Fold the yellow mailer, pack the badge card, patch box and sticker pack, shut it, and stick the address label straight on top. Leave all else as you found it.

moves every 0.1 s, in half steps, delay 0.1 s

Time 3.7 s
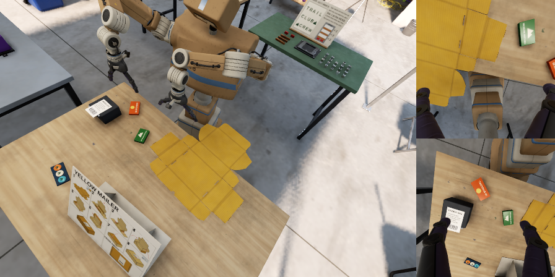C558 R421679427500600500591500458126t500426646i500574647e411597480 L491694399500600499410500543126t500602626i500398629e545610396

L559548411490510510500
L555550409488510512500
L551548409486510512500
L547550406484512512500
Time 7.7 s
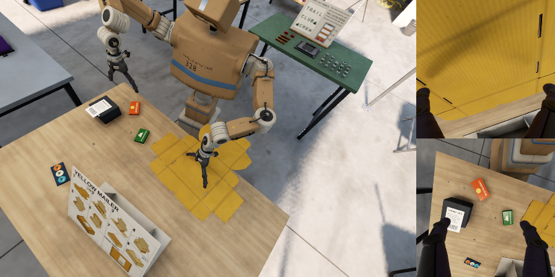C558 R422679427500600500591500458126t500426646i500574647e411597481 L517733340477595477550491414126t500602626i500398629e583655371

L502530502510462508500e488518504
L502552502
L502554502500498500500
L502540502
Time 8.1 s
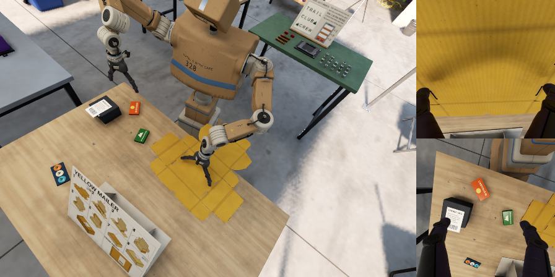C558 R422679427500600500591500458126t500426646i500574647e411597480 L517739340478595477572500431126t500602626i500398629e582659372

L502518502
hold
hold
L500518500500516498500t500499501
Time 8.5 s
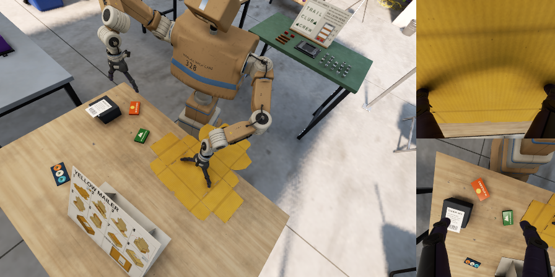C558 R422679427500600500591500458126t500426646i500574647e411597480 L517743340478595477572500431126t500603626i500397628e581662373

L500520498500530498500
L500520500500540498500t500498501i500502502
L502520504500544498500t500497501
L506518504500546498500i500504503
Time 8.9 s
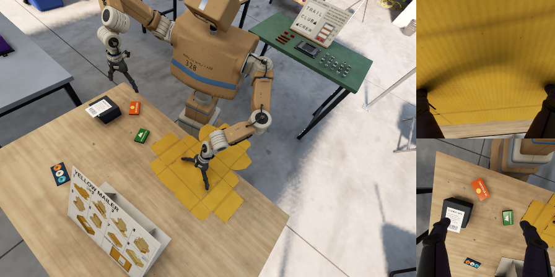C558 R421679427500600500591500458126t500426646i500574647e411598480 L516743339475595481562500421126t500603625i500395626e581661373

L506518506500548500500t500497501i500506505
L510518506502550500500i500507506
L512520506502550498500t500498501i500508506
L514520506502548496500i500508506
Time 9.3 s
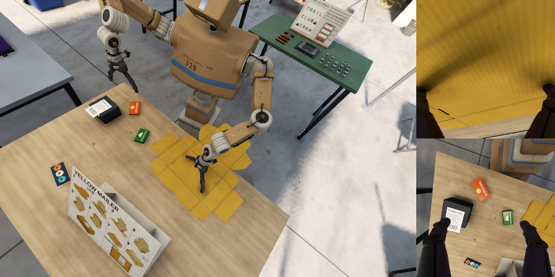C558 R421679427500600500591500458126t500426646i500574647e411598480 L516743339471595487538499407126t500601626i500394626e581659372

L516520508502548494500t500499501i500509507
L518520508502548490500i500509506
L520520508500548488500
L522520506498546484500i500509506
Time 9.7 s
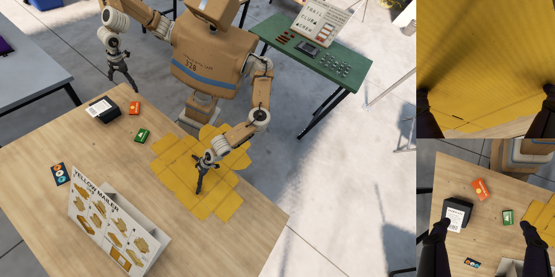C558 R421679427500600500591500458126t500426646i500574647e411597480 L517743340471596497511500401126t500602626i500396627e578657372

L526522506496546482500
L526522506494546480500
L526522504492546480500
L528522500490546480500
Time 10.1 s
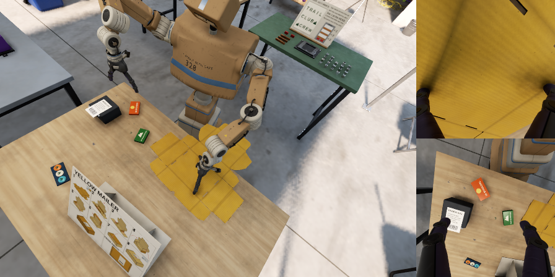C558 R421679427500600500591500458126t500426646i500574647e411597480 L520743340482598504485501401126t500602626i500398629e568654374

L528522498490548482500
L528522494488546482500
L526522490488544484500
L518522492490534490500i500506504
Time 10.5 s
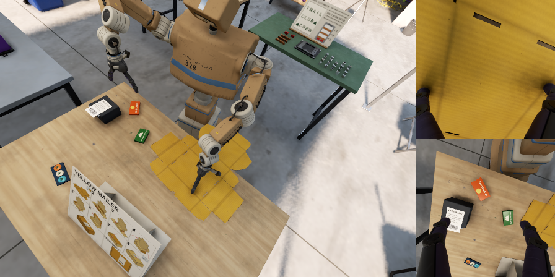C558 R421679427500600500591500458126t500426646i500574647e411597480 L525743339495600503461501408126t500602626i500398629e560653376

hold
hold
hold
L520520488498506500500
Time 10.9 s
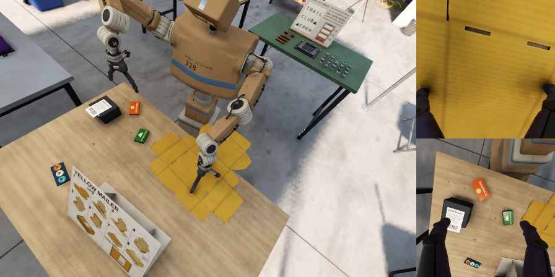C558 R421679427500600500591500458126t500426646i500574647e411597480 L527743338500600501452501412126t500601626i500398628e558653378

L534520476498502502500
L546520468498502502500
L552520465498502500500
L550522465
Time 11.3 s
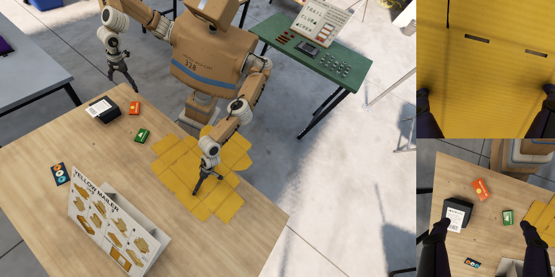C558 R421679427500600500591500458126t500426646i500574647e411597480 L531743335500600501453501412126t500601626i500397628e558654377

L546520468i500507505
L534520478
hold
hold
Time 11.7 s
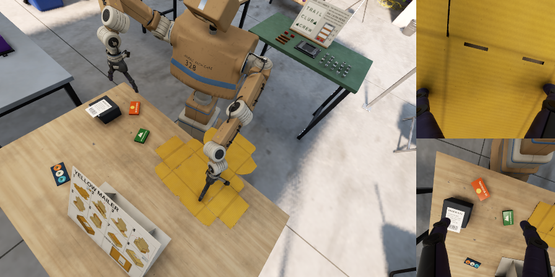C558 R421679427500600500591500458126t500426646i500574647e411597480 L537743328500600501453501412126t500601626i500397628e558656378

L512520500500502500500
Li500508506
hold
L510514502i500509506
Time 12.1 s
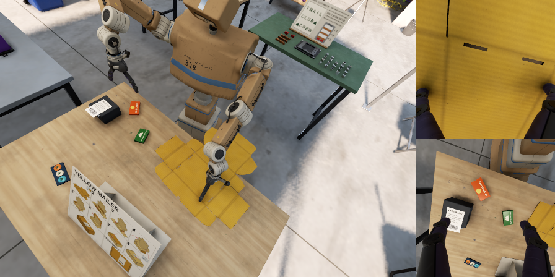C558 R421679427500600500591500458126t500426646i500574647e411597480 L537743328500600501452500412126t500601626i500397628e558656378

L506480502
L504450508500500500500
L504450530498500502500t500500501e570436469
L505468560496502504500t500501499i500496497e606446463
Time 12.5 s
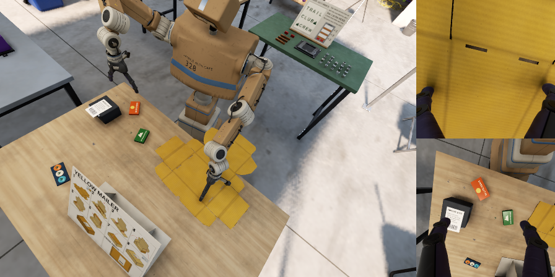C558 R422679426500600500591500458126t500426646i500574647e411597480 L538739328500600501453501412126t500600627i500404633e560652376

L507482574494502504500i500493496e602468475
L509490584496502504500i500493496
L511494604496502504500
L513494614494502504500i500499499
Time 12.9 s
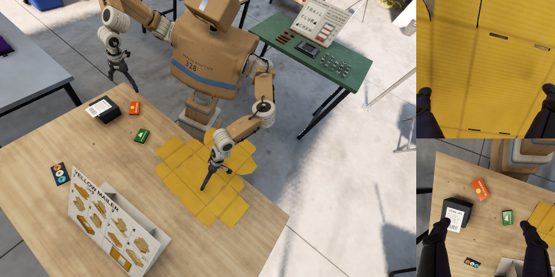C558 R422679427500600500591500458126t500426646i500574647e411598481 L539735341498600496452496412126t500601627i500399629e581644371

L515494618494502504500
L515496620496502504500
L515496620496502504500e512490500
L513496620494502504500e488484498
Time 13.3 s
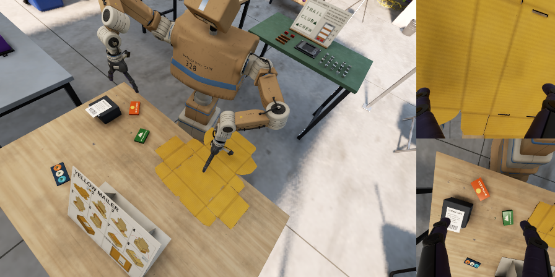C558 R422679427500600500591500458126t500426646i500574647e411597481 L541734364494599490451489414126t500601627i500398629e593644371

Re502500492 L513496622494502502500e460476500
L515496618496502502500e432480499
L515496618496502502500e398472509
L513498586e408474513
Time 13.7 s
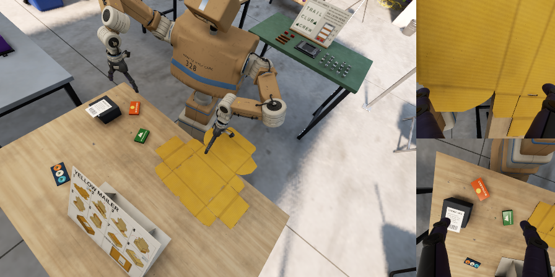C558 R422679427500600500591500458126t500426646i500574647e411597480 L543733388490598485450482415126t500601627i500398628e586640371

L510498544e450488509
L506512512500500498500e486510502
L504532502
L502546500
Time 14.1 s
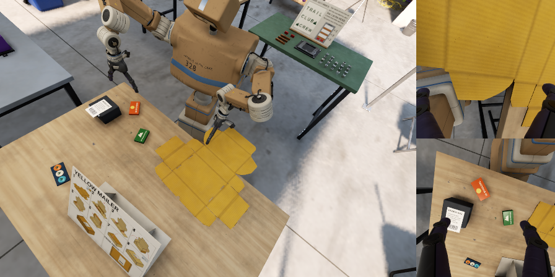C558 R421679427500600500591500458126t500426646i500574647e411598480 L544734400490598483450480416126t500601627i500398628e573637373

L502548500
L522536486
L554514459e616524487
L581502445e660508494
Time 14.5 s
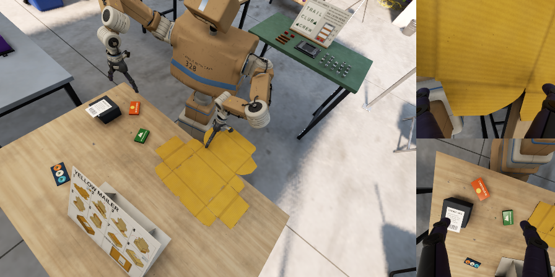C558 R421679427500600500591500458126t500426646i500574647e411598480 L546743398490598483450481416126t500601627i500398628e576646372

L595498447
L597498449
L593498449
L589496443
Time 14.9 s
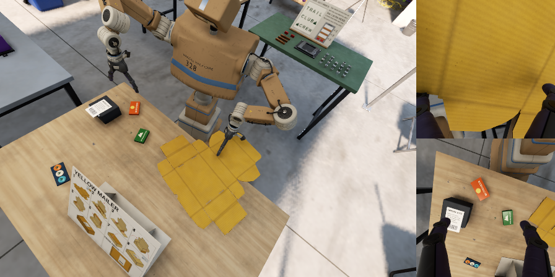C558 R422679427500600500591500458126t500426646i500574647e411597480 L563743387490598483450481416126t500601627i500398628e609647374

L587496437498500502500e627504575
L581494433496500504500
L579492429492500504500
L573490423490500502500
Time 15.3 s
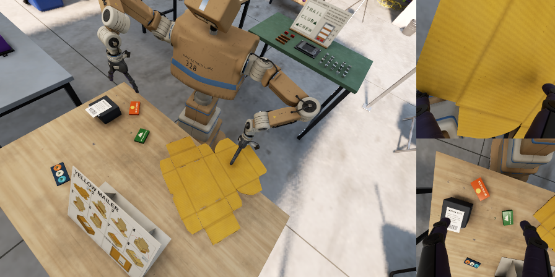C558 R422679427500600500591500458126t500426646i500574647e411598480 L581743374489598483450479416126t500601627i500398628e636648388

L567490421490500500500
L561490417488500498500
L555490415488500496500
L551490409486500494500
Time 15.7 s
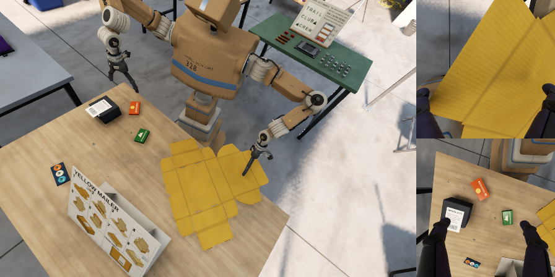C558 R422679427500600500591500458126t500426646i500574647e411597480 L596742357488596477451474417126t500601627i500398628e645647397

L543490406486500494500
L537490404486500494500
L529490404486502496500
L523488402486502494500
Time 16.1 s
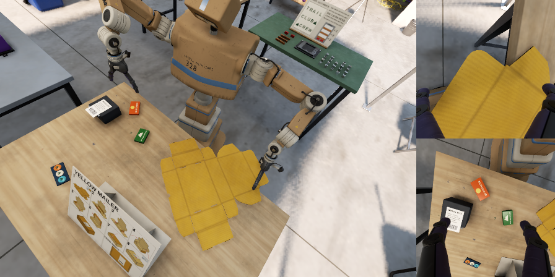C558 R422679427500600500591500458126t500426646i500574647e411597480 L606740337491595469449469420126t500601627i500398628e643647395

L517488398486500494500e451496451
L507490398486500494500
L501488396484502494500
L495490396484502494500
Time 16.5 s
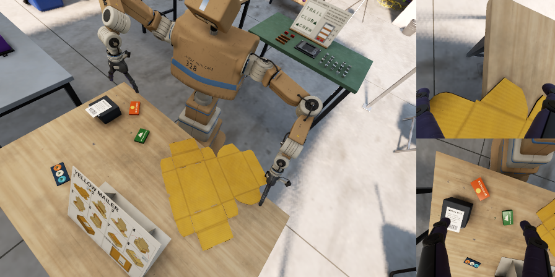C558 R422679427500600500591500458126t500426646i500574647e411598480 L610739315494592461447464423126t500601627i500398628e634647387

L489490400486500494500
L487492424490500496500
L490494464494500498500
hold
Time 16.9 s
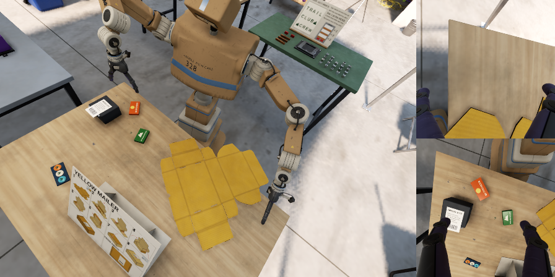C558 R422679427500600500591500458126t500426646i500574647e411597480 L609738295496589454445459427126t500601627i500398628e619651377

hold
hold
hold
L496496504
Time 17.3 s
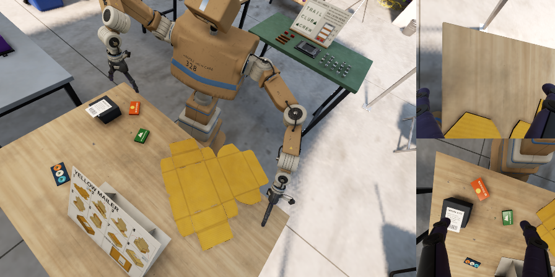C558 R422679427500600500591500458126t500426646i500574647e411597481 L609738293497588452445459427126t500601627i500398628e618651377

L496494506
L496492508
L498494506
hold
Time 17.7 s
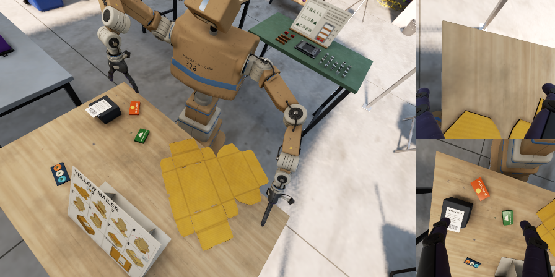C558 R422679427500600500591500458126t500426646i500574647e411597480 L608737294497588453445459427126t500601627i500398628e619651377

hold
L498452504
L492416510
L460432540502500502500
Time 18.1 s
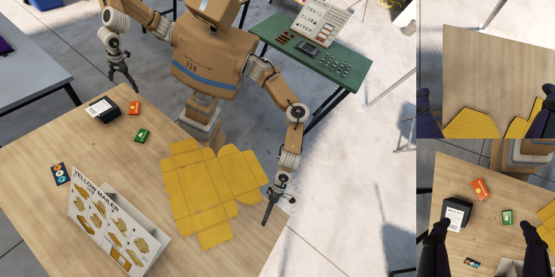C558 R422679427500600500591500458126t500426646i500574647e411598480 L608732294497588452445458427126t500601627i500398628e620649378

L423472571504500506500
L403492587506500508500
L399496591506500508500e504490502
L397496591508500508500e490488496
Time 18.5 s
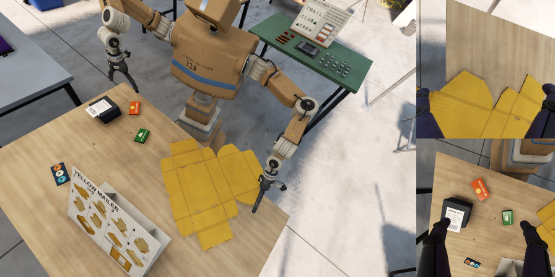C558 R422679427500600500591500458126t500426646i500574647e411598480 L593726308493589454447458426126t500601627i500398628e627643381

L397496593508500510500
L397496591508500510500
L399498591508500508500
L399496591508500508500
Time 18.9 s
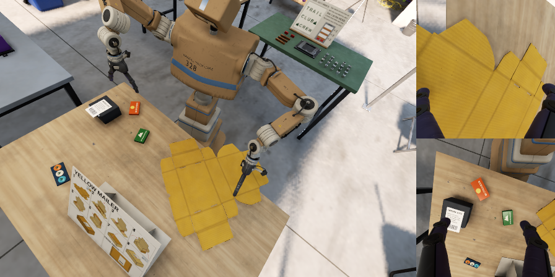C558 R422679427500600500591500458126t500426646i500574647e411597480 L572726326488590458450458424126t500601627i500398628e625642380

L399496591506502508500e442494471
L399498591506502508500e430494469
L401496589508500508500e420494473
L401496589508500508500e410498473
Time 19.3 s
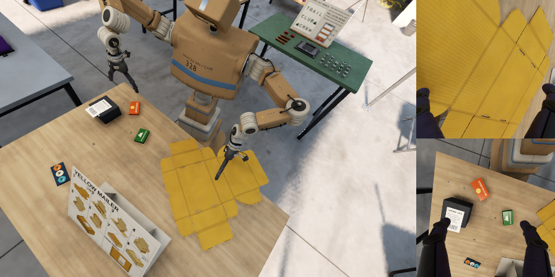C558 R422679427500600500591500458126t500426646i500574647e411597480 L550726344483591461452458423126t500601627i500398628e614641375

L407498585506500506500e404502479
L443510553504500504500e438510487
L478522522e474516496
L500544504e494528498
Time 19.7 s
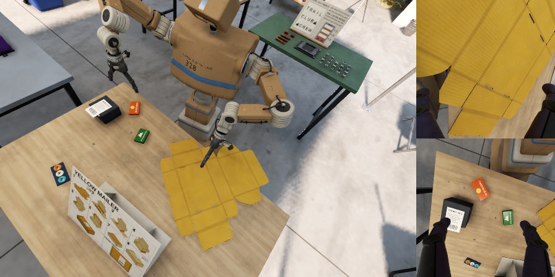C558 R421679427500600500591500458126t500426646i500574647e411597480 L535727358479591464454459422126t500601627i500398628e597641371

L508554498
L536540494
L568512487498500498500
L584498481496500496500
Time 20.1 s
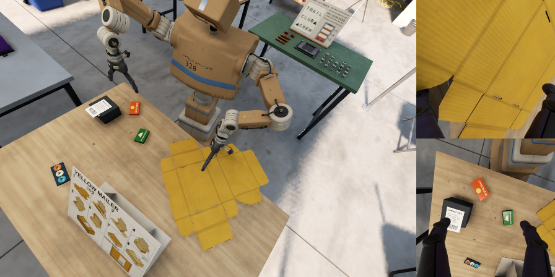C558 R421679427500600500591500458126t500426646i500574647e411597480 L539736357480591465454459421126t500601627i500398628e598647371

L586498475
L584498469498500496500
L582498465498500496500
L578498459496500496500
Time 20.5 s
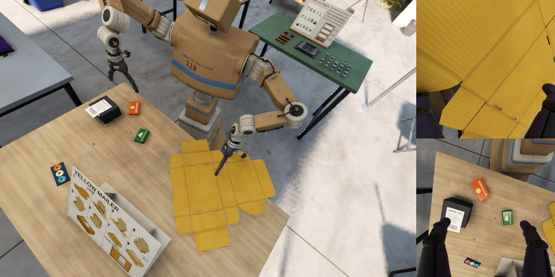C558 R422679427500600500591500458126t500426646i500574647e411597480 L557736351482591463452459422126t500601627i500398628e616647376

L574498457496500496500
L573498451498500496500e540494526
L569496445498500496500
L563496441496500496500
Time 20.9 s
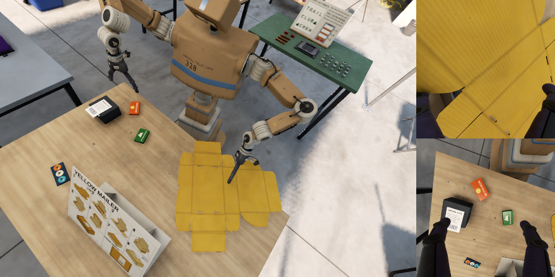C558 R422679427500600500591500458126t500426646i500574647e411597480 L572736341485591462451459423126t500601627i500398628e628647382

L561496441496500496500
L559496435496500496500
L553496431496500496500
L547496428496500494500
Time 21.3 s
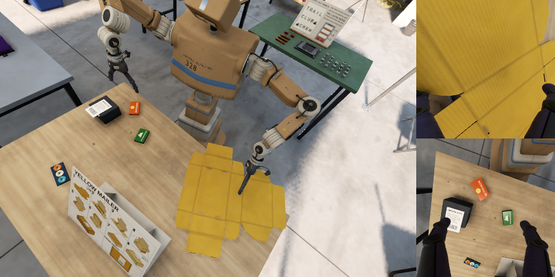C558 R422679427500600500591500458126t500426646i500574647e411597480 L585736327487591460450459424126t500601627i500398628e632646385

L541496432
L524496458
L508494486
hold
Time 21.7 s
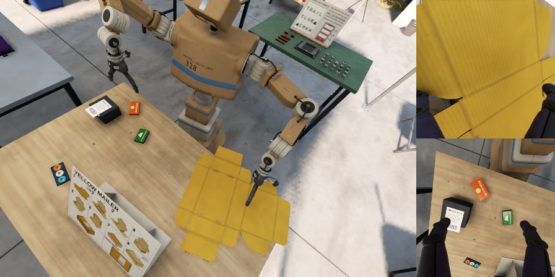C558 R422679427500600500591500458126t500426646i500574647e411597480 L592737316489591459449460424126t500601627i500398628e630647383

hold
hold
hold
L500498502
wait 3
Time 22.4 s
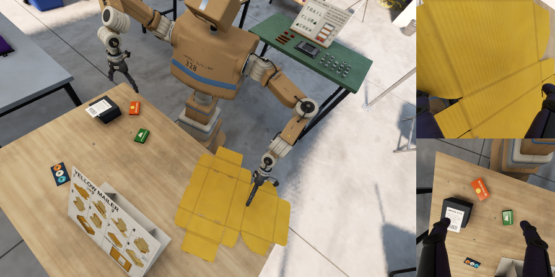C558 R422679427500600500591500458126t500426646i500574647e411597480 L592736316489590459449459424126t500601627i500398628e630647383

L500456510
L496422522500498500500
L470440538506490500500
L441484551514480500500e458482472
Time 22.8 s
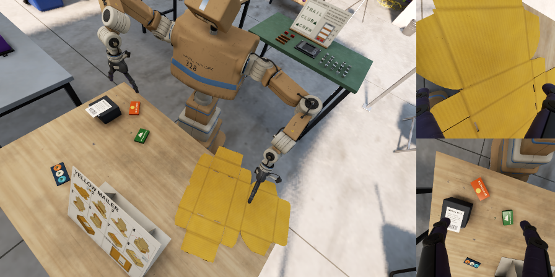C558 R422679427500600500591500458126t500426646i500574647e411597480 L591727318490590458450459424126t500601627i500398628e632644385

L425510557520474500500
L423514559520472500500
L427514561520474500500
L427510559518474502500
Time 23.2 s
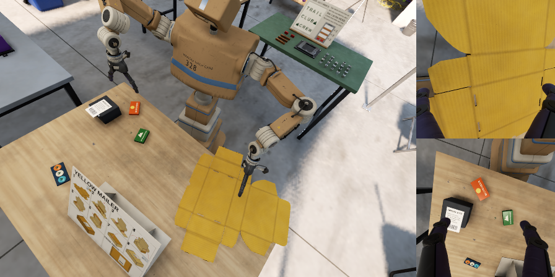C558 R422679427500600500591500458126t500426646i500574647e410597480 L576730330496595469466470411126t500601627i500398628e623642379

L427512559520474502500
L425514559520474502500
L425514557518474502500e420504475
L427512559518474502500
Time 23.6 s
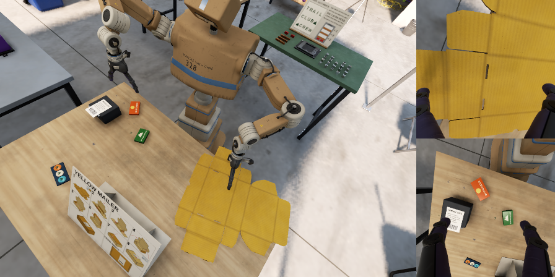C558 R422679427500600500591500458126t500426646i500574647e410597480 L561733342499598482484482403126t500601627i500398628e609643374

L427512559520474502500
L433512555518476502500e430502491
L458516536512484500500
L484520514
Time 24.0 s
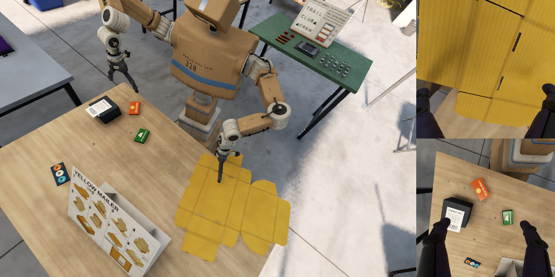C558 R422679427500600500591500458126t500426646i500574647e411597480 L547736354500600494501494400126t500601627i500398628e595644371

L500526504
L502528502
L502526500
L506526502
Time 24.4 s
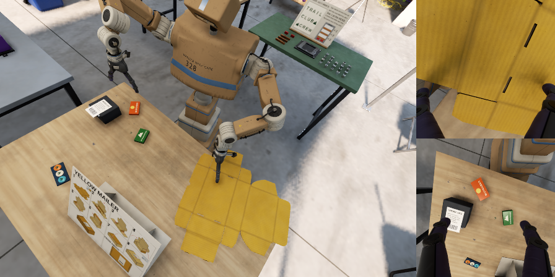C558 R422679427500600500591500458126t500426646i500574647e411597480 L546742354500600495503495400126t500601627i500398628e591647371

L526516502500506502500
L548504503500510502500
L566502503502514500500
L568502503502516500500t500501500
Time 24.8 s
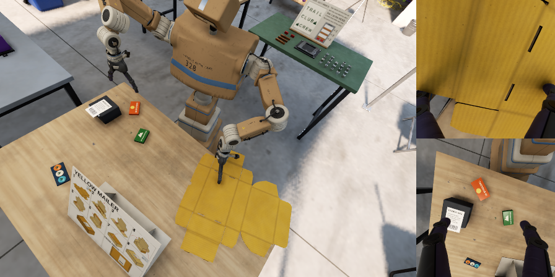C558 R421679427500600500591500458126t500426646i500574647e411597480 L551745354499600494498494400126t500601626i500398628e596649371

L568502501502518500500
L566502499502520498500
L566500495504522498500
L564500491504526500500
